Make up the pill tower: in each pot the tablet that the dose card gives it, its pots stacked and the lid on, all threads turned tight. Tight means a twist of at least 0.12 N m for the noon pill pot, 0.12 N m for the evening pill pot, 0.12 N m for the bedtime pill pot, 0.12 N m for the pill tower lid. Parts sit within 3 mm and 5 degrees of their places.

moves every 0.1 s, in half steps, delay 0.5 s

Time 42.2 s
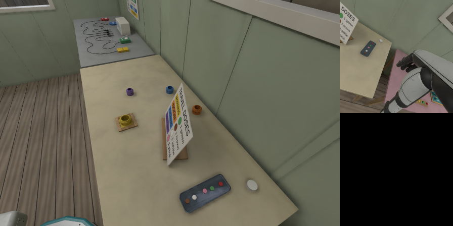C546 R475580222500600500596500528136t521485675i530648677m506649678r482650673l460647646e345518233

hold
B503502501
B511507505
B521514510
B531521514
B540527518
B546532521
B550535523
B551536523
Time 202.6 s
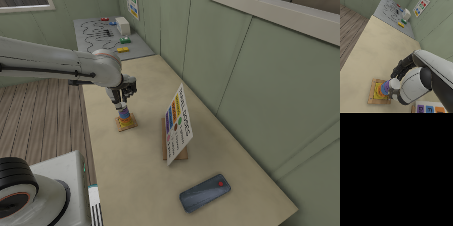C546 R446623382499600499496501600031t521538677i534588678m509592678r486557593l470556583e391517278

R500500500500532500500
R502500499499532498500r499501496l500501497
R502500499499534498500
R500500500500536500500
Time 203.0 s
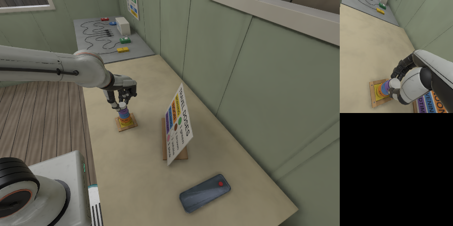C546 R446623382500600500533501594029t521540676i533588678m508592678r486557587l470557578e387518270

R500502500500536500500r500502498l500501499
R502502499499540498500
R502502499499546498500
R502502499500548500500r499502499
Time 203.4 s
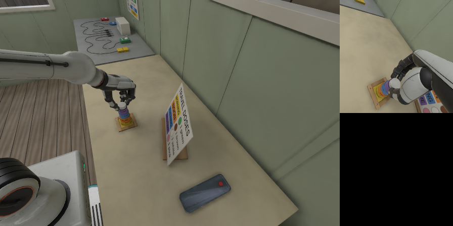C546 R446623382499600500553501585029t521540677i533588678m508592678r486558583l470558575e387519268

R502502499498560501500
R502502499498576501500
R500502500497588500500
R500502500496596501500
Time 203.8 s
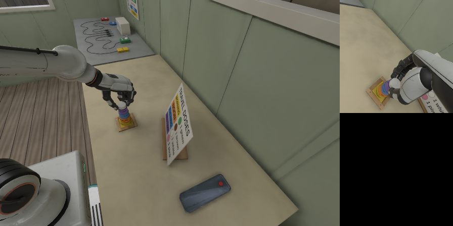C546 R446623382500600500577500563029t521540677i533588678m508592678r486560580l469560573e391518268

R500504500497602502500
R502504499497604502500
R500502497497604502500
R500504497498602504500
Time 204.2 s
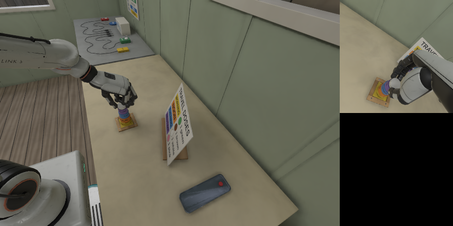C546 R447623382500600501597500526029t521540677i533588678m508592678r485561579l469560572e395517276

R500504497498602504500
R498504497499606506500
R498504497501602504500
R498504497501602504500
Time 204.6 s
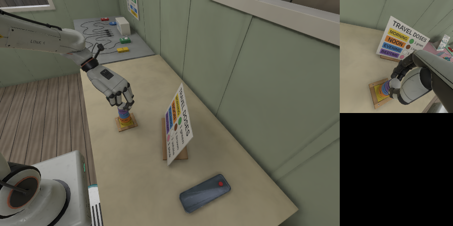C546 R447623382501600501588500453029t521540676i533588678m508592678r485561579l469560572e399518299

R498504497501602504500
R499504498502604506500
R497504500504598505500
R497502500504590505500
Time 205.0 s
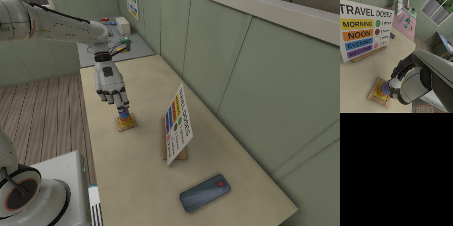C546 R447623382502600500529500404029t521540677i533588678m508592678r485561579l469560572e406524318

R497502500505574504500
R499504498504556502500
R497502500504536502500t507516496m500489496
R498502501504518502500
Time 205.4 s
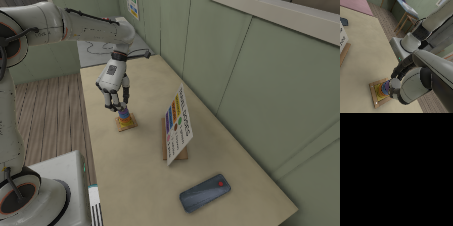C546 R447623382502600499445500416029t520540676i533588678m508592678r485561579l469560572e417529324

hold
R498502501504502502500t509516496i499494498
hold
Rt510516496m499488496
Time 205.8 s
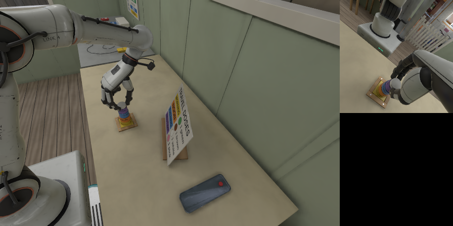C546 R447623381501600498414500449028t517540676i533587678m509593678r485561579l469560572e420528321

Rt506510498i499497499m499493498
R500498500t501502500i500499500m500499500
R500496500t499499500i500501500m500501500
R498494501t500499500i500502500m500501500
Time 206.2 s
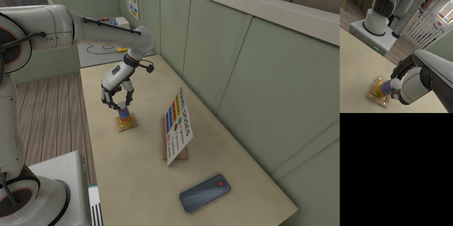C546 R447623381500600499410500456028t516540676i534586677m509593678r485561579l469560572e420527320

R498488501t500498500i500503500m500501500
R499478498t500498500i500503500m500502500
R494464489t502493500i500510500m500507499r500498503l501498503
R487452475t503489500i500516500m500512499r500499505l500498504
R478446457t504485500i500519501m500515500r501496506l501497507
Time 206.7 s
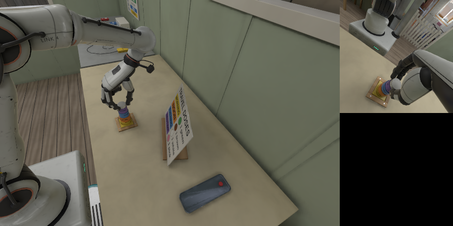C546 R447623382500600499410500456032t516538676i534587677m509595678r485561579l469560572e420527319

R468440439t503487500i500516500m500513500r500498508l500499505
R462436428i500509500m500507500r500500505l500501504
R463444430r500500506l501500502
R469456441r500500503l501500502
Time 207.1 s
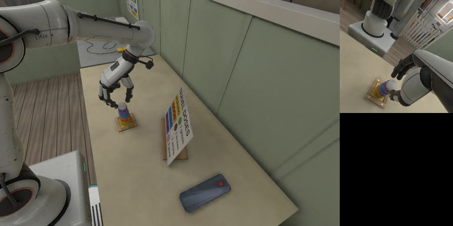C546 R446617380500600500410500456043t517533676i534595677m509600678r485560581l469559574e419526318

R478470457r500500503
R485482473r500500502l500499502
R494494489
hold
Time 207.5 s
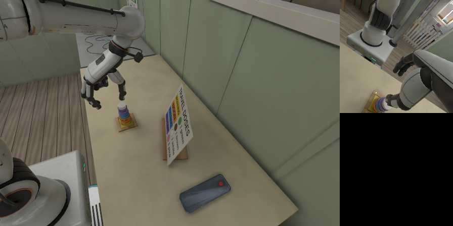C546 R440604368501600501410501456074t521519676i534614678m509615678r486558590l469558581e411520305

Rl501499501
R500500497
hold
hold
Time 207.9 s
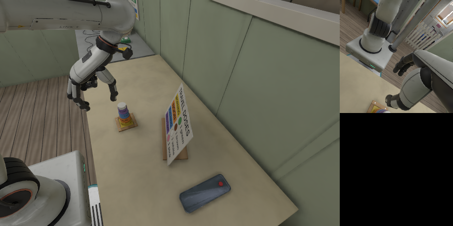C546 R435598360500600501410501456075t521518676i534614678m509615678r486557594l469556583e404517295

R501500494
hold
R502498496
hold
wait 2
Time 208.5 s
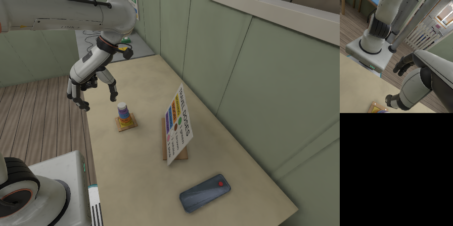C546 R435599360500600500410500456075t521518676i534614678m509615678r486557594l470555584e404518296

hold
hold
hold
hold
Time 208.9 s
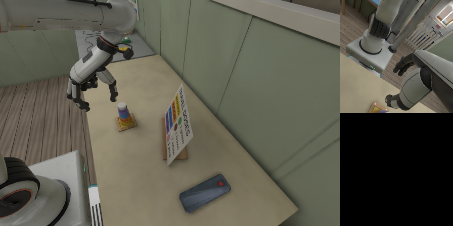C546 R436599359500600500410500456075t521518676i534614678m509615678r486557594l470555584e404518295

hold
hold
hold
hold
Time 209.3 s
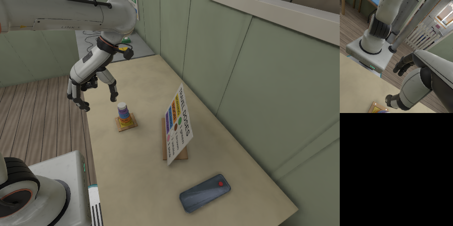C546 R436599359500600500410500456075t521518676i534614678m509615678r486557594l470555584e404518295

hold
hold
hold
hold
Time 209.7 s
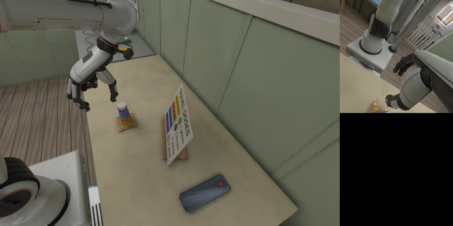C546 R436599359500600500410500456075t521518676i534614678m509615678r486557594l470555584e404518295

done
